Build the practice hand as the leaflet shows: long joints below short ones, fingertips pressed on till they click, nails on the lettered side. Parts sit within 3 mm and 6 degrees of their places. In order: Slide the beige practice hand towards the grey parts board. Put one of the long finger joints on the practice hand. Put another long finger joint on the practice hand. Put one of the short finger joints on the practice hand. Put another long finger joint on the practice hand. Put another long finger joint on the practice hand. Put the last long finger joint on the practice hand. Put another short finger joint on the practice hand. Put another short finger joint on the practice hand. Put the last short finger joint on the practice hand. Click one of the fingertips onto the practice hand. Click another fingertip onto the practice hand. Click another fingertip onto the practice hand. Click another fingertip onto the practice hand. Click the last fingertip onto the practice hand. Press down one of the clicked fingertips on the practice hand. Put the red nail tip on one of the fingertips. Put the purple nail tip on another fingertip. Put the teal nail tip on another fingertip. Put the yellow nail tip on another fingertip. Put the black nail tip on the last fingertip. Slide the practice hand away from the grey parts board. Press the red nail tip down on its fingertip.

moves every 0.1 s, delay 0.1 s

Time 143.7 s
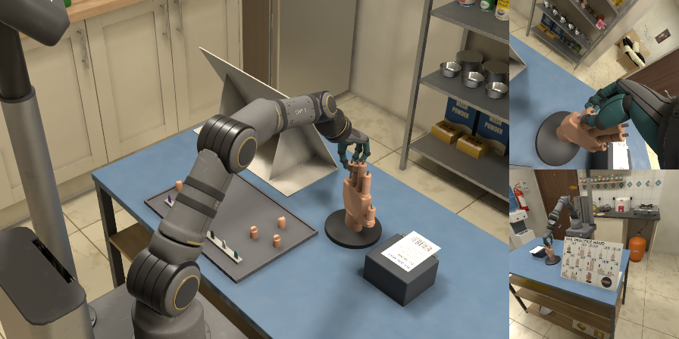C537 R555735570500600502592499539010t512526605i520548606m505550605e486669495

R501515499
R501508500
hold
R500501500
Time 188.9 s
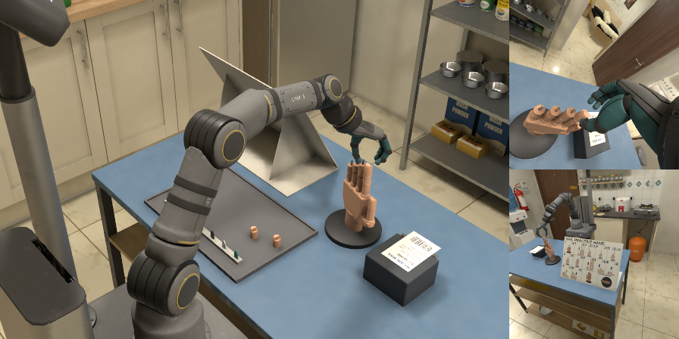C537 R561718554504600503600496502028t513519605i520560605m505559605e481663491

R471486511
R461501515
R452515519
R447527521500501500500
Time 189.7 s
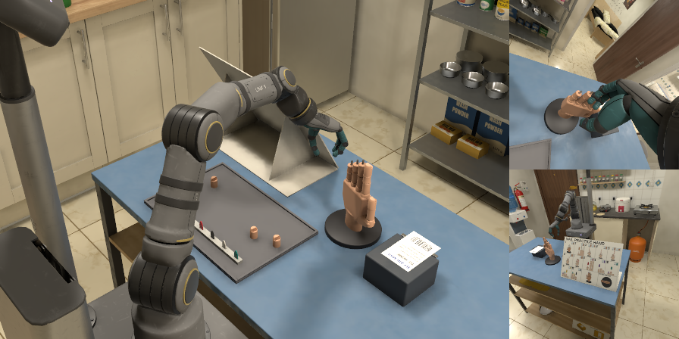C537 R536722564504600503600496500028t513519605i520560605m505559605e471661492

R446543521499514502500
R446543521499514502500
R446544521499514501500
R446544521499514501500
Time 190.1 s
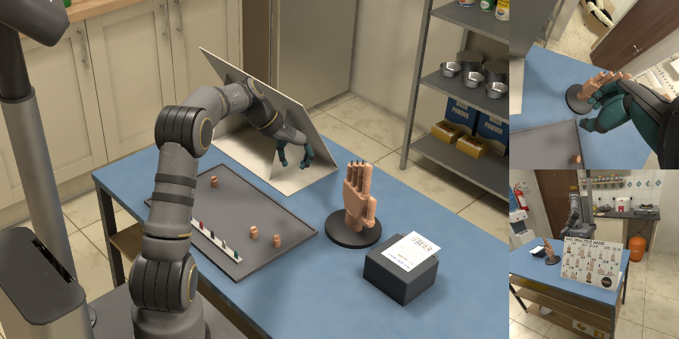C537 R519735571502600502599498486028t513519605i520560605m505559605e466666500

R446544521500514501500
R448542520500514502500
R451539519500513502500
R457534516499512502500
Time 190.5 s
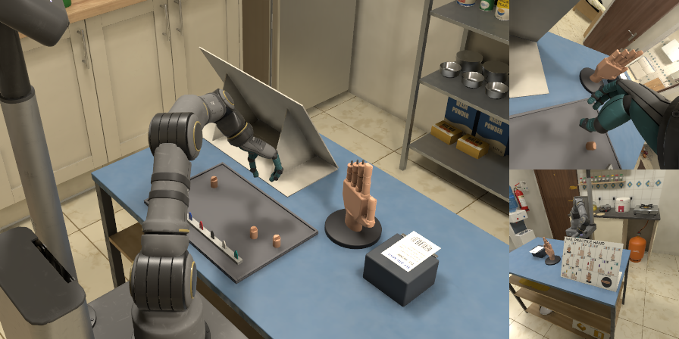C537 R502749578502600501596499471028t513519605i520560605m505559605e461675509

R464528513499510501500
R472522510500507501500
R480515507500505501500
R488509505
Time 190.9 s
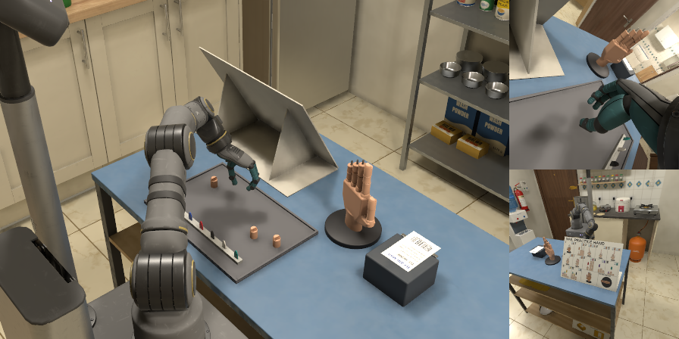C537 R489759582500600500592500460028t513519605i520560605m505559605e457686516

hold
hold
hold
hold
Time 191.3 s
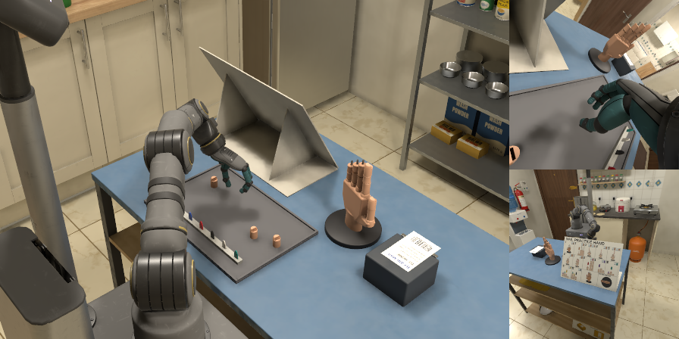C537 R486761584500600500591500458028t513519605i520560605m505559605e457690518

B500501500
B500509500
B500524499
B499539498
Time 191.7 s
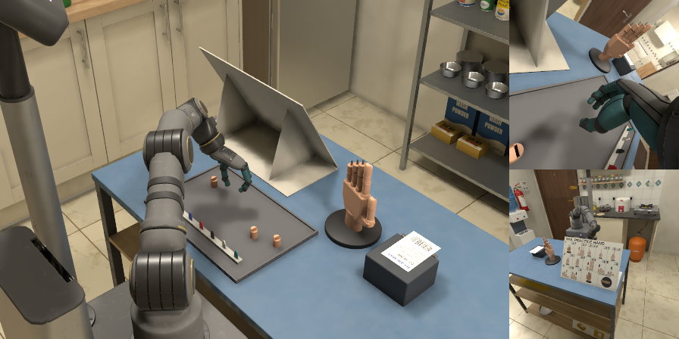C537 R485761585500600500591501458028t513519605i520560605m505559605e456690519

R498501502 B499548498
B500549498
B500541499
B499528499
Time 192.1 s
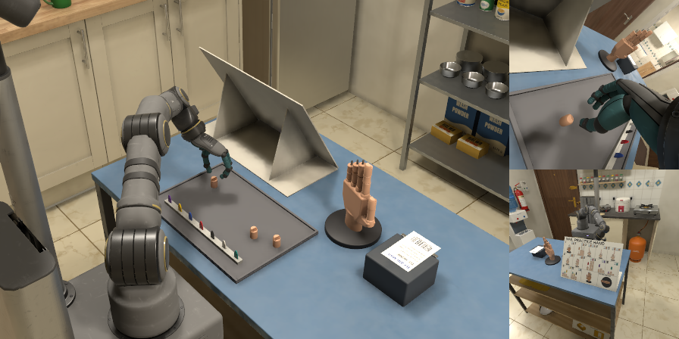C537 R472762601500600500590500457028t513519605i520560605m505559605e444690533

hold
hold
hold
hold
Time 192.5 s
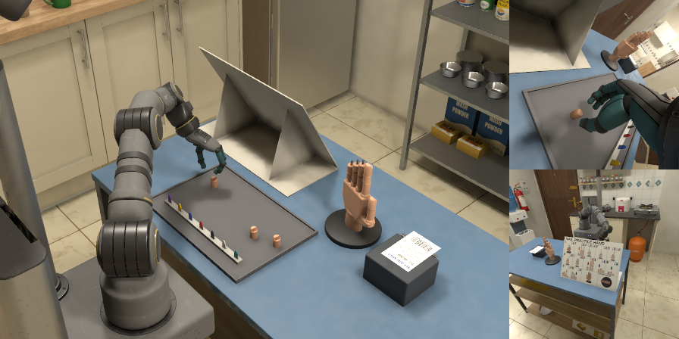C537 R469761604500600500590500457028t513519605i520560605m505559605e439689538

hold
hold
hold
hold
hold
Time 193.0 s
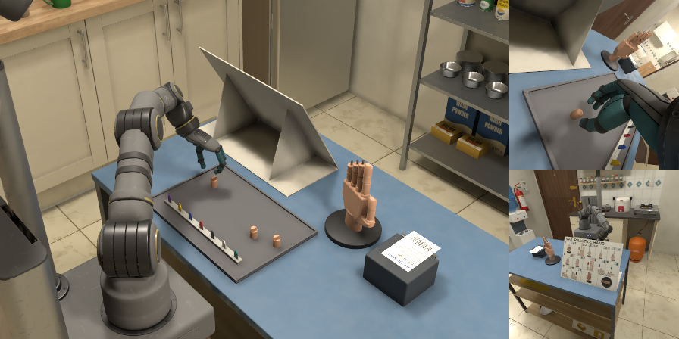C537 R469761604500600500590500457028t513519605i520560605m505559605e439690538

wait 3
R502503499
R504507499500501500500
R506512498500502500500
R507516498
R505519499
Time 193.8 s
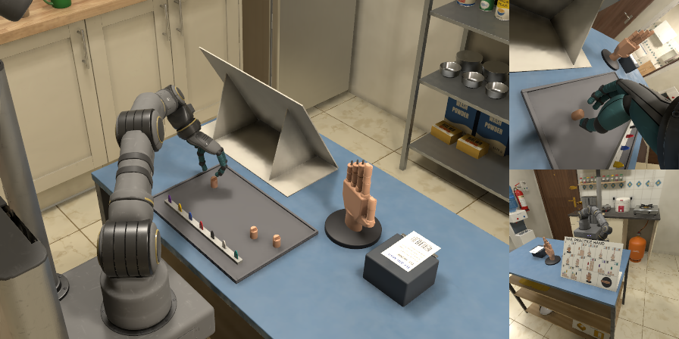C537 R470764604500600500590500456028t513519605i520560605m505559605e439691539

R503521499
R502518499
R501512499
R501507499
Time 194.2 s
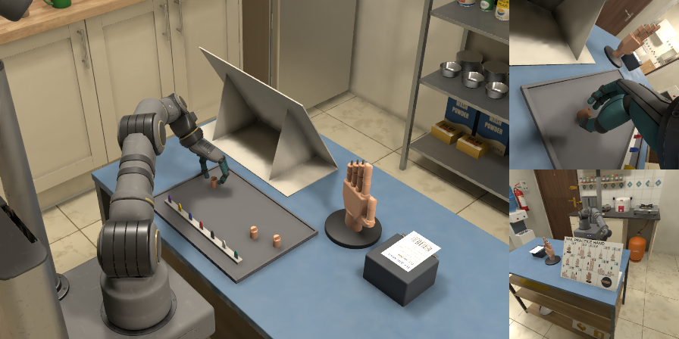C537 R471770604500600500590500456028t513519605i520560605m505559605e440694540

hold
hold
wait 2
Rt500506500i500495500m501496500
Ri500490500
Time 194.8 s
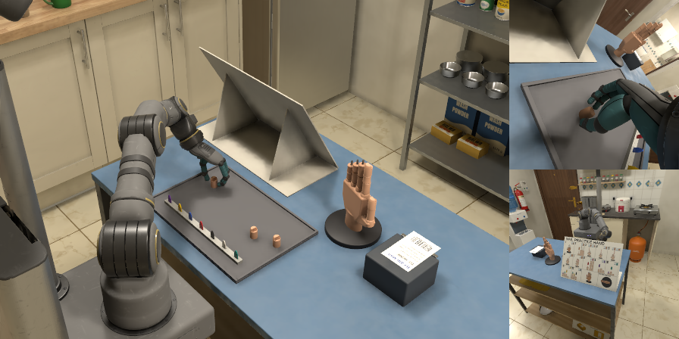C537 R471771603500600500590500456028t513519605i520560605m505559605e440695540

Rm500496500
Rt500505500i500495500m500495500
Rt500505500i500498500
Rt500500499i499500500m500496500
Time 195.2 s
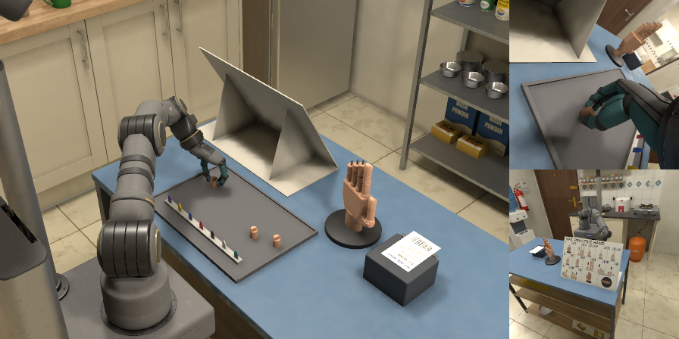C537 R471771603500600500590500456016t513524605i520551605m505555605e440695540

Rt501506498i499496499m500499499
Rt501513496i498493498m500496498
Rt502518494i499491497m499494497
hold
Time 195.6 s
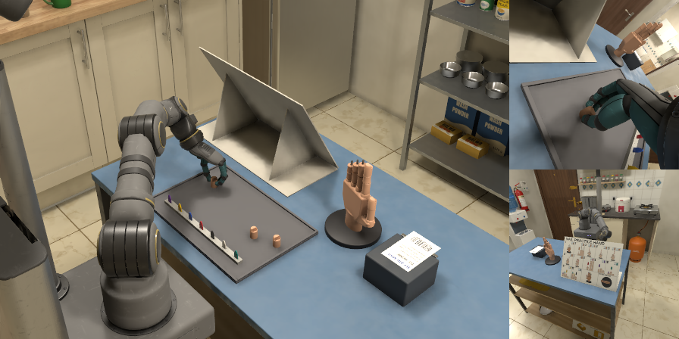C537 R471771603500600500590500456013t513526604i520551605m506552605e440695540

R501497500t502517494i498489496m499492497
R501492500
R501483500
R501472499t502514495i498491497m501493497
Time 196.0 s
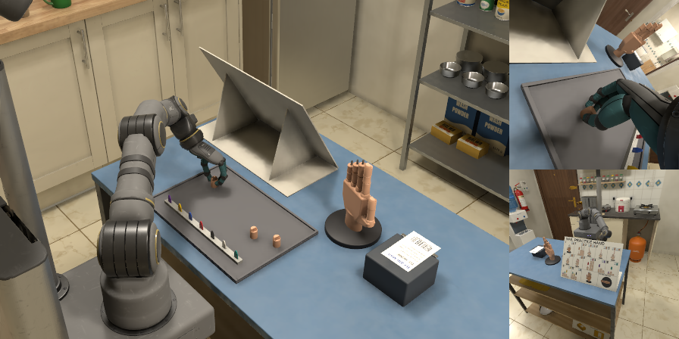C537 R471771604500600500590500456011t512528604i520550605m504552605e440695540

R502459498500497500500
R505447497500492500500
R511438495500486500500
R518434492500481500500t502516495m499493497
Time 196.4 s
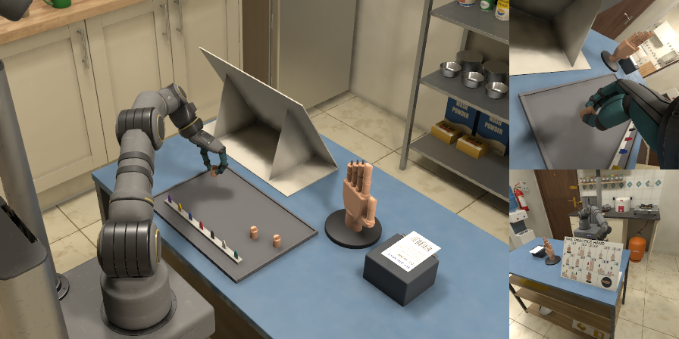C537 R472760603500600500591500458011t512527604i520550605m506552605e440688537

R526434488500479500500t503519493i498489496m499492496
R533436485499478500500t503521492i498488496m499491496
R539438483499478500500t503522491i498488495m500490495
R543441482499477500500
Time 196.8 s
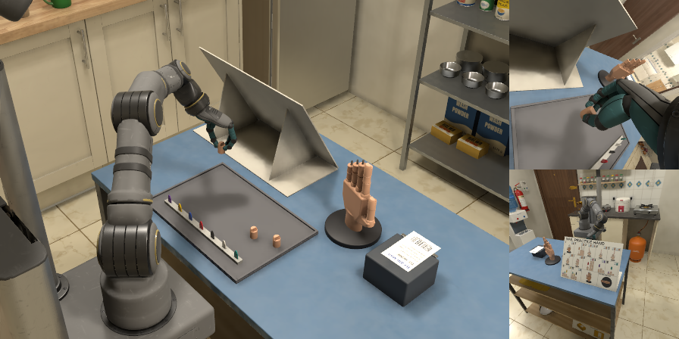C537 R478739601500600500598500478011t512528604i520550605m505552604e442673528

R547445481500477500500t503521492m500490496
R550448479500478499500
R553452478500478499500t503519492i498490496m499491496
R556455476500478500500
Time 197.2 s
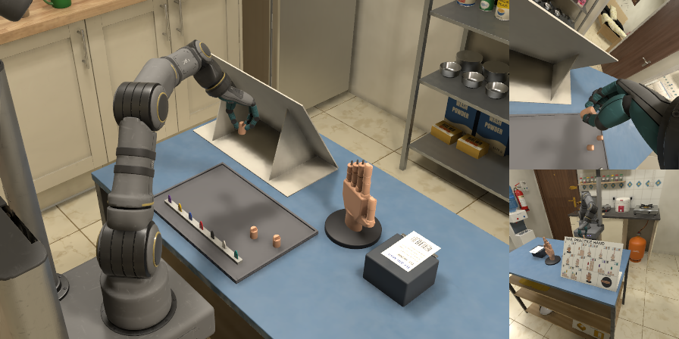C537 R492722595500600500600500503010t512528604i520549605m505552605e446662517

R558460475500477500500t503517494i498491497
R561464474500477500500t503514495i498493497m500493497
R563469473500477499500t503512497i498494498m501494498
R565475473500477499500t503514496i497493497m500493497
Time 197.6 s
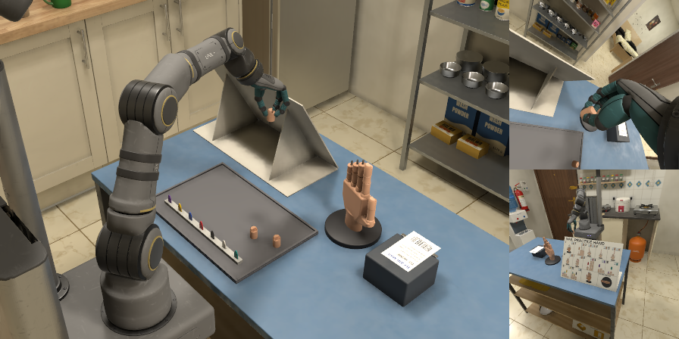C537 R510709588499600499596501527010t512528604i521549605m504552605e452658507

R567482472501477499500t503516495i497491497m500492497
R568491472501477500500t502514495i498492497m500493497
R568501472501478500500t502511496i499493498m500495498
R566513472500478500500t502513496m500494498
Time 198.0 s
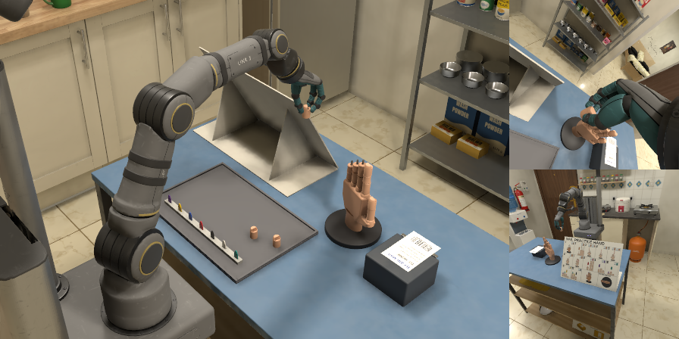C537 R530703580500600499586501550011t513527604i520550605m505552605e460658503

R559525475500478499500t502515495i498492497m500493497
R549535479501479499500t502517494i498491496m500492497
R536540485501482499500t502516494
R523540490501485499500
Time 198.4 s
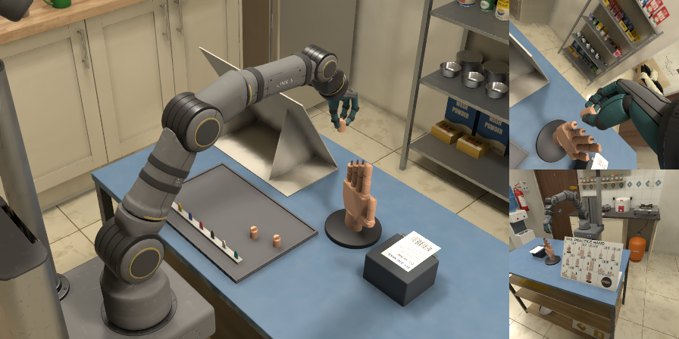C537 R549709572500600499572501569010t512528604i520549605m505552605e472663502

R513534494500488500500t502514495i498492497m500493497
R506526497500492500500t502512496i498493498m500494497
R503516498
R501509499t502513496
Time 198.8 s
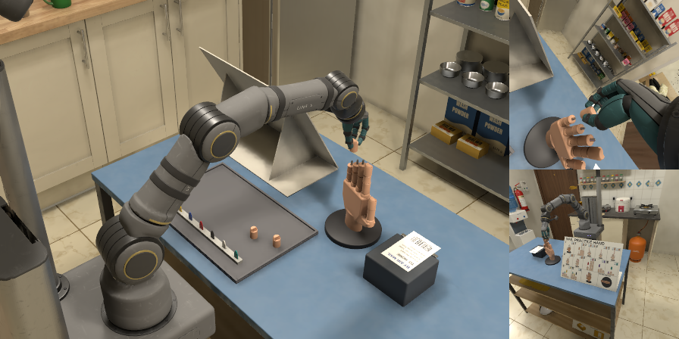C537 R555720569500600500561500579011t512527604i520549605m505552605e479667500

Ri498492497
hold
hold
hold
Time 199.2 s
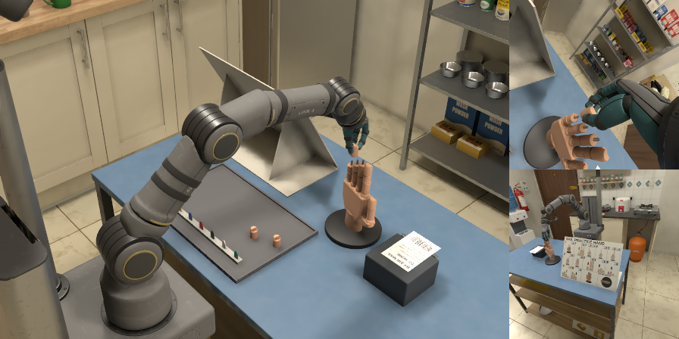C537 R555722569500600500560500580011t512527604i520549605m505552604e479667500

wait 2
R500503499503502502500
R499506499504504503500
R499508499504504503500
R499508500
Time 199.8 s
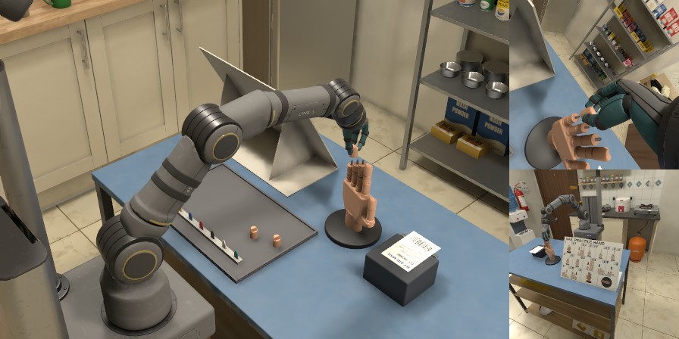C537 R555723569499600501562500579011t512527604i520549605m505552604e479667500

R500508500
R500507500
R500507500
R500506500
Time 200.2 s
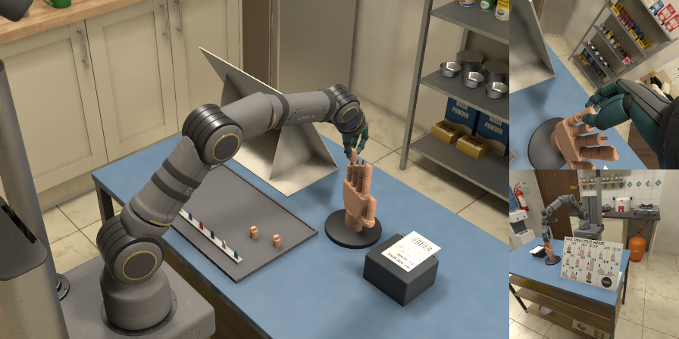C537 R555726569497600504563499577011t512527604i520549605m505552604e479667499

hold
hold
Rt501513496
hold
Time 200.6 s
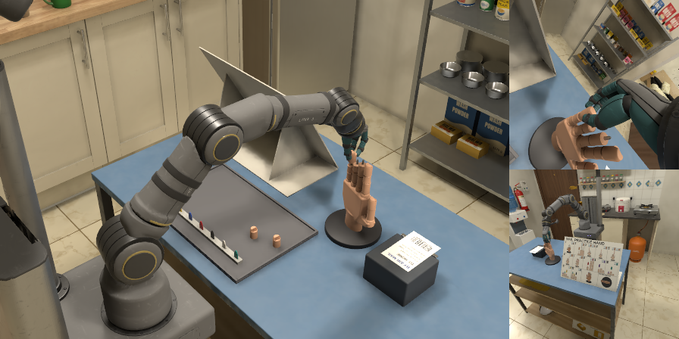C537 R555727569497600504563499577011t512527604i520549605m505552604e480667499

hold
R501504499
R501506499
R501509500t502515495i498492497
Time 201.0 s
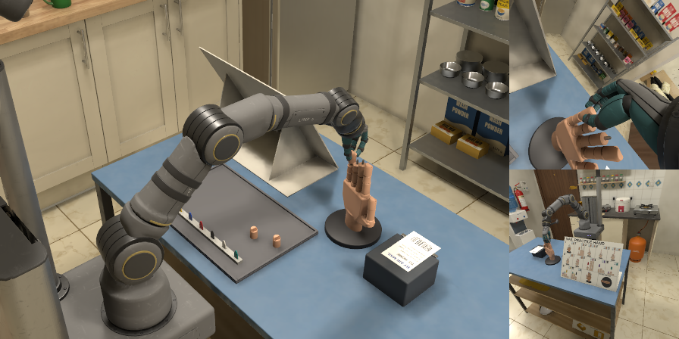C537 R555727569497600504563499577011t512527604i520549605m505552604e480667499

R500511500t502517494i498491496m500493497
R500512500t502519493i498490496m500492497
R501512500t503521492i498489496m500491497
R501512500t503522492i498489496
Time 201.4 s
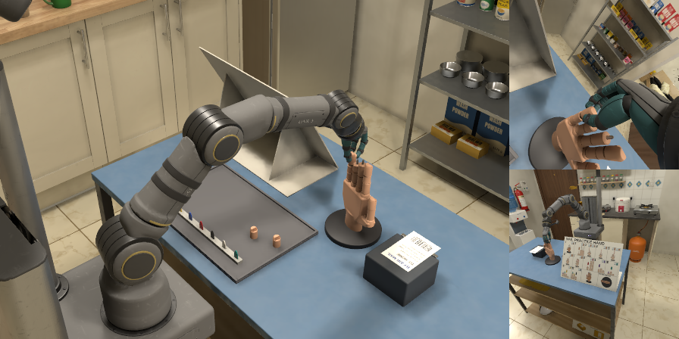C537 R554728569498600504563498577010t512527604i520548605m505552604e480667499

hold
R501505500m500491496
R501503500t503520492
R501501500t503519493i498490496m500492497
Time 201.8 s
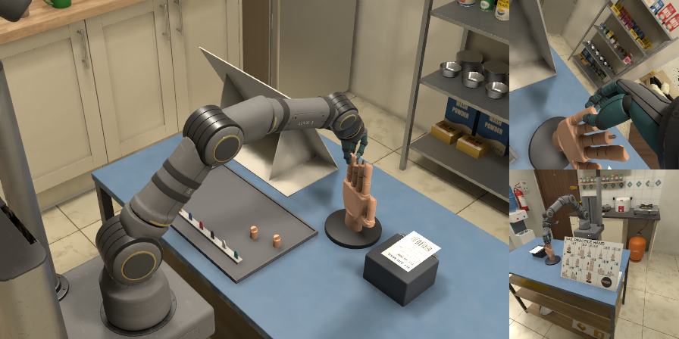C537 R554729569498600504563498577010t512528604i520548605m505552604e480667499

R501500500t503518493i498491496
R501500500m500493497
R501500500t502517494
hold
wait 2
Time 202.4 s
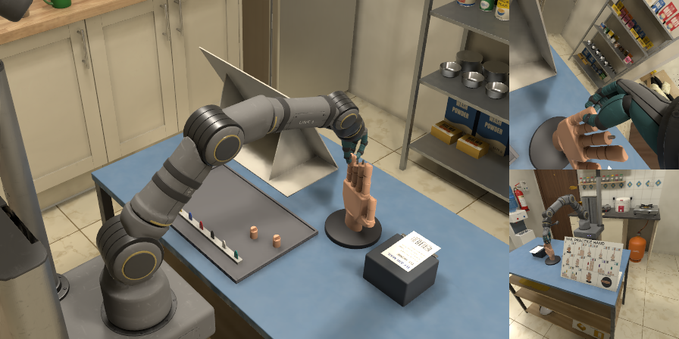C537 R555729569497600504563499577010t512527604i520548605m505552604e480667499

R501499500500504500500
R501499500501507500500
R501499500501507500500
Rt502512496i498494498m501495498
R501499500500502500500t503512496
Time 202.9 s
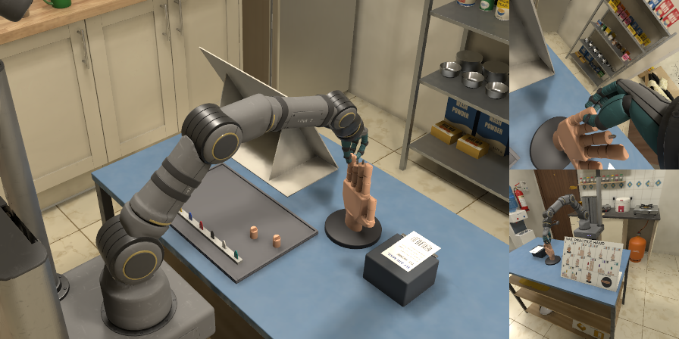C537 R555729569497600504567499574010t511527604i520548604m505552604e479667500

Rt503514495i498493497m500494498
R500499500t503513496i498493497m500495498
Rt503514496
Rt503515495i498492497m500494498
hold
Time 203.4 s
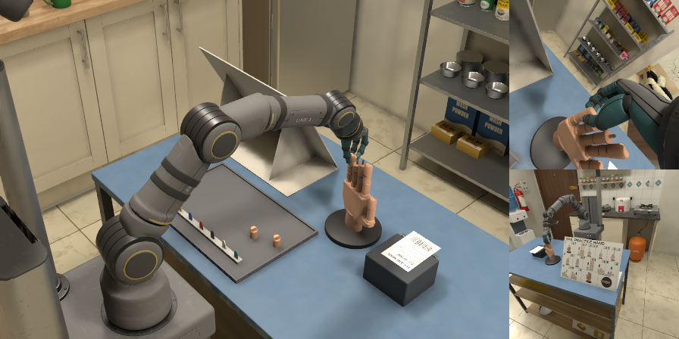C537 R555729569497600504569499573011t511527604i520549605m505552605e479667500

hold
hold
R500499499500502500500
R500499499500504500500
R500499500500504500500
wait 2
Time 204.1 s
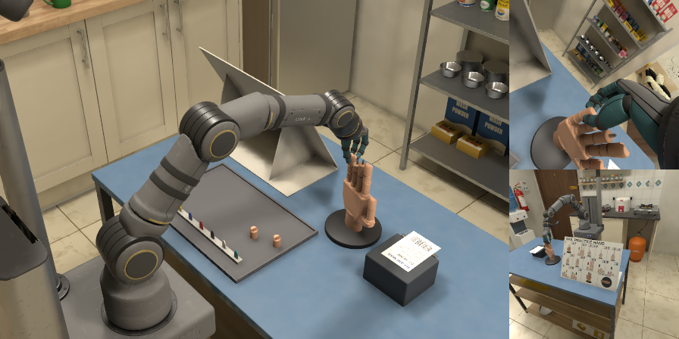C537 R555729569498600504571499571011t511527604i520549605m505552605e478666501

hold
hold
R500499499500503500500t505514495
R500499499500505500500
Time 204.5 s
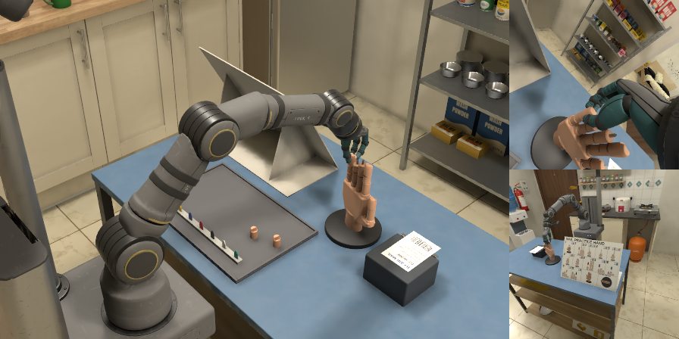C537 R555729569498600504571499570011t511527604i520549605m505552605e478666501

hold
Rt504517494i498491496m499492496
R500499500t504515495i499491497m500493497
hold
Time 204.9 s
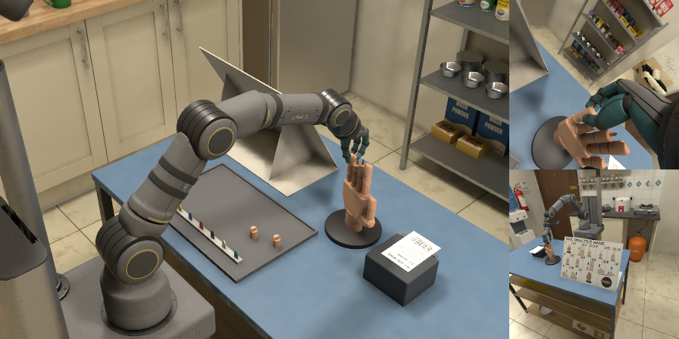C537 R555729569498600504574499567011t512527604i519549605m505552605e477666502

hold
Rt504517494
Rt504518493i497491496m499492496
Rt504520493i497490496m499491496
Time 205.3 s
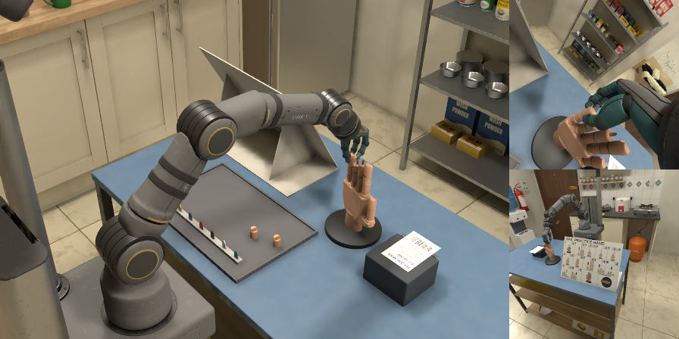C537 R555729569498600504574499567011t512527604i521548605m506552605e477666502

Rt504521492
Rt504518494i498491496m500492497
Rt504514496i499493497m500494498
R501499499500495500500t504513496
R500499499500491500500
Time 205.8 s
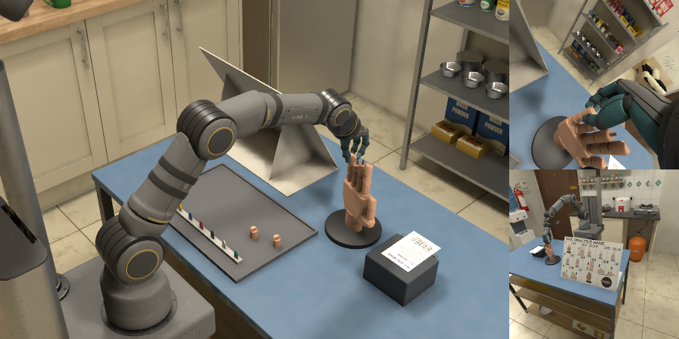C537 R555729569498600504574499567011t512527604i520549605m505552605e477666502

R500499500500491500500t503512496m500495497
Ri498493498m500495498
R500499500
Rt502514495i498492497m500494497
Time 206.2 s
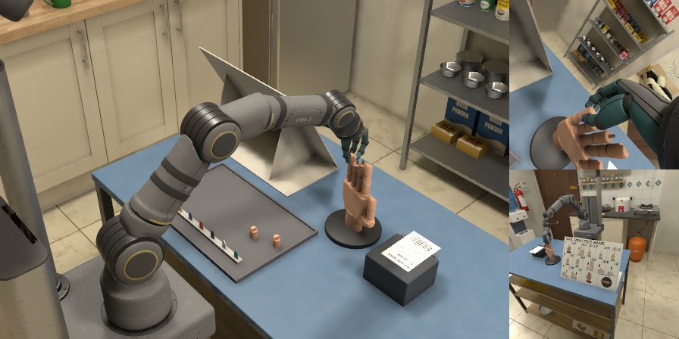C537 R555729569497600504568499573011t513527604i520549605m505552605e479667500

Rt502516494i498490496m500493497
Rt501514496i498492497
Rt502516494i498491496
Rt502518494i497490496m500492497
Rt501513496i498493497m500495498
Rt501515495i498492497m500494497
R500499499500499500500t501512496i499493497m500495498
R500500499500496500500
R500500499500494500500
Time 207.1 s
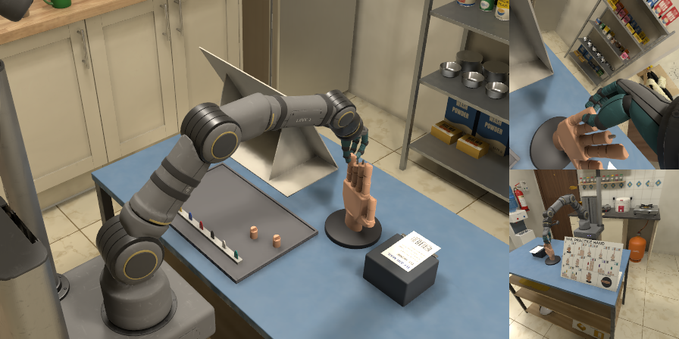C537 R555729569497600504568499574011t513527604i520549605m505552605e479667500

R500499500500494500500t501513496
hold
Rt501515495i498492497m500494497
hold
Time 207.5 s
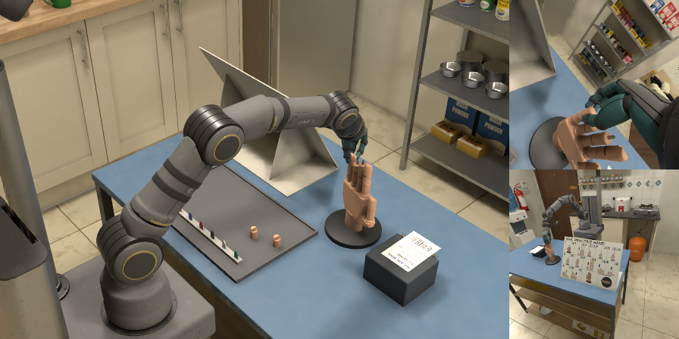C537 R555729569497600504563499577011t513527604i520548604m505552605e480667499

hold
Rt501511496i498494498m500495498
Rt500504499i500498499m500498499
Rt500499500i500501500m500501500
Rt500499500
Rt500498500i500502500m500502500
Rt500498500i500502500m500502500
R501500499t500495500i500507500m500506500
Rt500495500i500508500
hold
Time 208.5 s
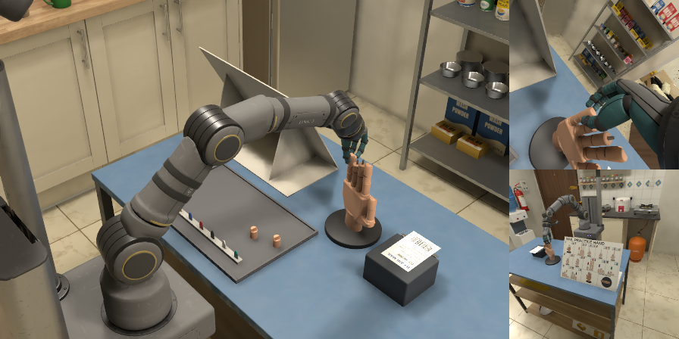C537 R555729569497600504563499578019t512523604i520553605m505556605e480667499

Rm500501501
R500499500i500502501
R500495500
R500490500
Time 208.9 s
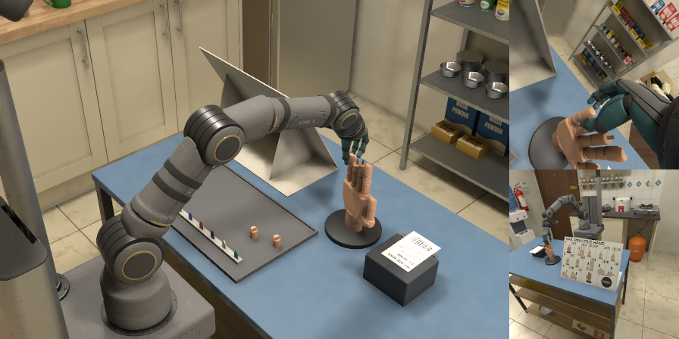C537 R555729569497600504563499578028t512519604i520560605m505559605e480667499

R500484500500501500500
R499480500500503500500
R495481501500507500500
R489485502500511500500
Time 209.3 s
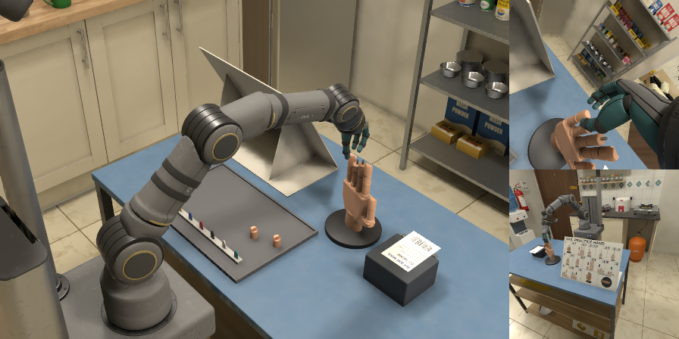C537 R554724570497600504565499576028t512519604i520560606m505559606e479667499

R481491504499518501500
R472496505499523501500
R465502505499529501500
R460507504499532500500
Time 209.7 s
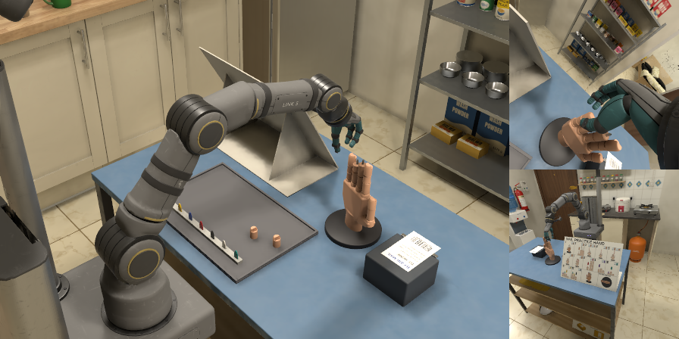C537 R548722571497600504578500563028t512519604i520560606m505559606e472663501

R459512502499535500500
R459515499499536500500
R460518497499537500500
R460521495499537500500
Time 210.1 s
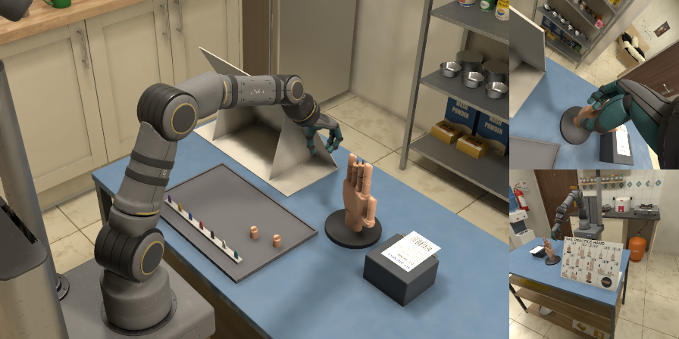C537 R535726572498600503595501530028t512519604i520560606m505559606e460659505

R462523494499537499500
R463524492499537499500
R465526490498537499500
R466527489498537500500
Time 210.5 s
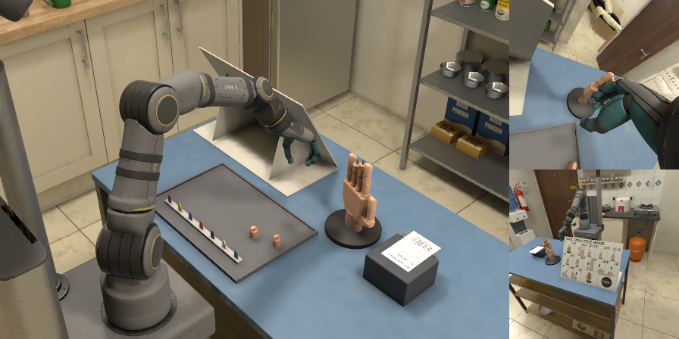C537 R523733570499600504600501491028t512519604i520560606m505559606e451659510

R467528488498537500500
R467529487499537500500
R469530486499536500500
R470531484499536501500
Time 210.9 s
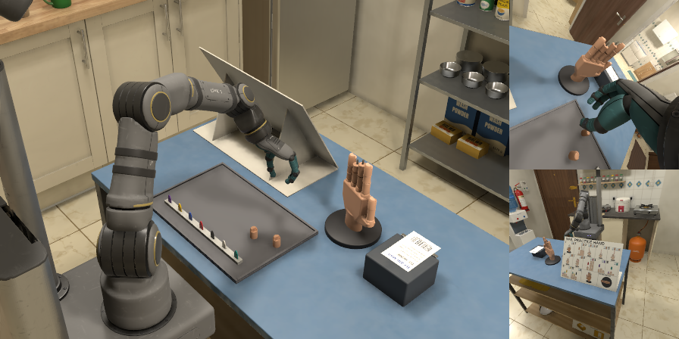C537 R512742566500600503588501452028t512519604i520560606m505559606e447662516

R471532483499536501500
R472532483498536501500
R475530483498535501500
R478528484499532501500
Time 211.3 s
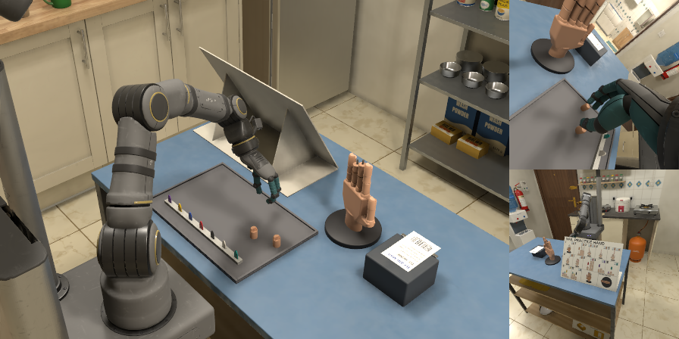C537 R503752561501600501563501422028t512519604i520560606m505559606e445667522

R482524485499527501500
R486520487499522501500
R490515490499516501500
R494510493500511500500
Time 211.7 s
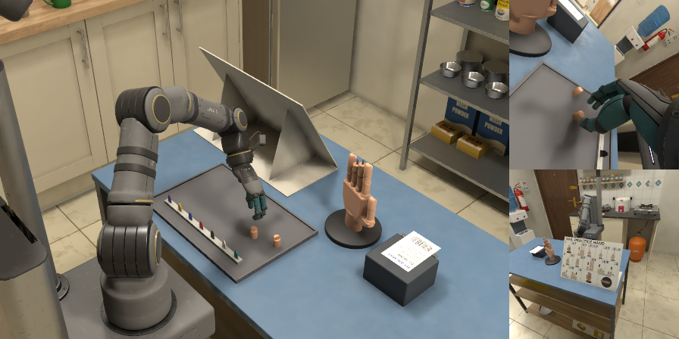C537 R497760557500600500538500407028t512519604i520560606m505559606e445671526

hold
R499502498500503500500
R500501499
hold
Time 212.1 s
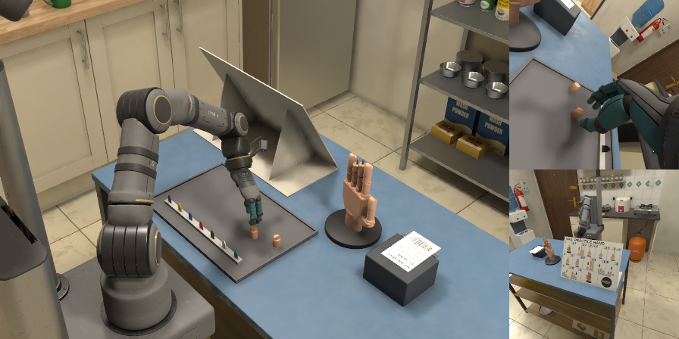C537 R496761555500600500531500405028t512519604i520560606m505559606e445672527

hold
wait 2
R503502497500501500500
R504506495500502500500
R505511493500503500500
